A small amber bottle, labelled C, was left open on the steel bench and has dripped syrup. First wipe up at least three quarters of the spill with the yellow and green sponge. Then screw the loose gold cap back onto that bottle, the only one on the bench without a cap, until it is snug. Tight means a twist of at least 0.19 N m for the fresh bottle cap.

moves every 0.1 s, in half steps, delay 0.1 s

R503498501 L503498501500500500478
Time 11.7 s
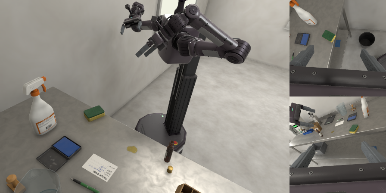C536 R482592546490531405411539522110e493616670 L501592458433575498536534587110e614574452

L496506500500496500500
R502500504 L488516496503492501500
L475530491505486502500
L461544483508478503500
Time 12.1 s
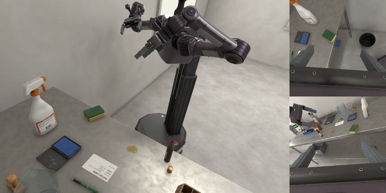C536 R482592546490531406411539522110e493616670 L498596456433574496530532590103e613574450

L450556479510472503500
L445562477510468503500
L443564476510466503500
R503498501 L443564476510468503500
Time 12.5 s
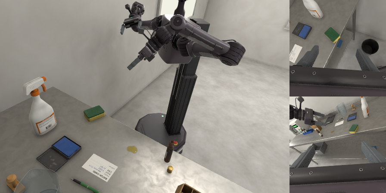C536 R482592546490531406411539522110e493616670 L486610451434574486508525596088e601575443

L445564475510468504500
L445564475510466504500
L445566475510466503500
L445568475512466502500e398610479
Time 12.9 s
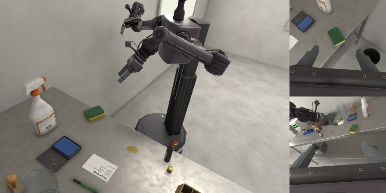C536 R483592546490531406411539522110e493616670 L473624445437574476484517597088e582591434

L445566477512468502500e415582493
L446564479510468503500e430554498
L448564478508466503500e432540504
L445562477509466505500e435540509
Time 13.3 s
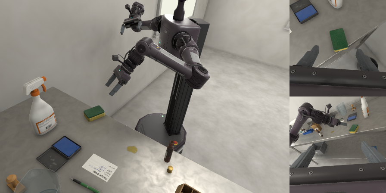C536 R482592546490531406411539522110e493616670 L460640440443576468460508591088e566604434

L446560479510470504500e437542515
L453556480510472503500e440538518
L464542485507478501500
L477526490503486503500
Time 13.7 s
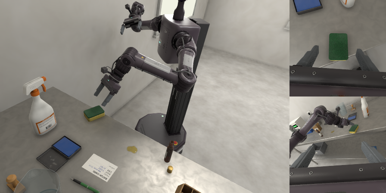C536 R482592546490531406411539522110e493616670 L449652435449577462442501581088e554611437

L490514496501492502500
hold
hold
hold
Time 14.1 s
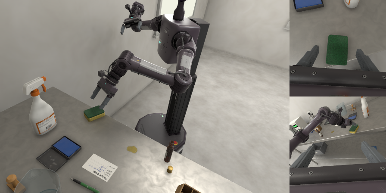C536 R483592546490531406411539522110e493616670 L448654435450577461439500579088e553613438

hold
hold
hold
L503496503
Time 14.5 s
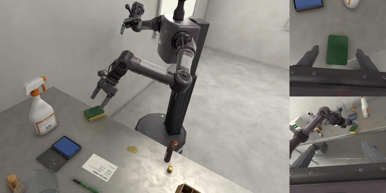C536 R482592546490531406411539522110e493616670 L448654434450577461439500579088e553613438

hold
hold
L501500502
L497510499500498500500
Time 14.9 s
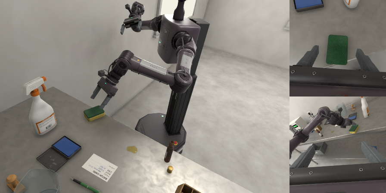C536 R482592546490531406411539522110e493616670 L448654435450577461439500579088e553613438

L493522494
L490534491500498500500
L485542491500496500500
L488546492
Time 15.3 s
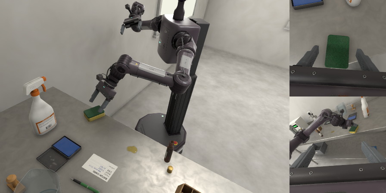C536 R482592546490531406411539522110e493616670 L445661433451577460437500578088e551615439

L491542495
L496532495
L498522496
L500512500
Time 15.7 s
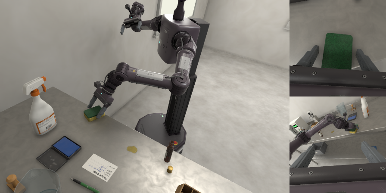C536 R482592546490531406411539522110e493616670 L443669431451577460437500577088e552617439

hold
hold
L503496501500500500460
L503496501500500500460
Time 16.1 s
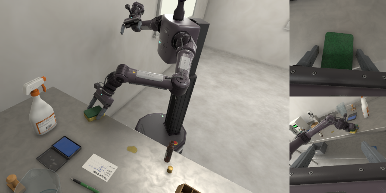C536 R482592546490531406411539522110e493616670 L443670431451577460437500577088e552617439

L503498501501500502460
hold
L501498502500500500475
hold
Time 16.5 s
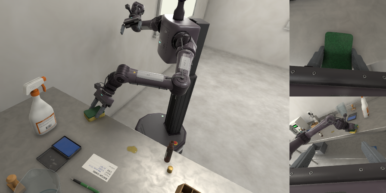C536 R482592546490531406411539522110e493616670 L443670431451577460437500577050e552617439

hold
hold
hold
hold
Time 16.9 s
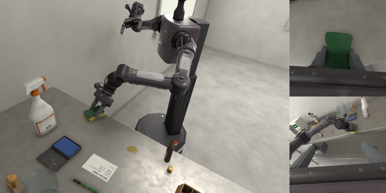C536 R482592546490531406411539522110e493616670 L443670431451577460437500577049e552617439

L503498501
hold
L503496501
L503484501
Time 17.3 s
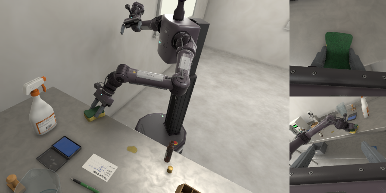C536 R482592546490531406411539522110e493616670 L443669431451577460437500577049e552617439

L506466498
L517450484498496501500
L535446469500492500500
L555466450500488500500
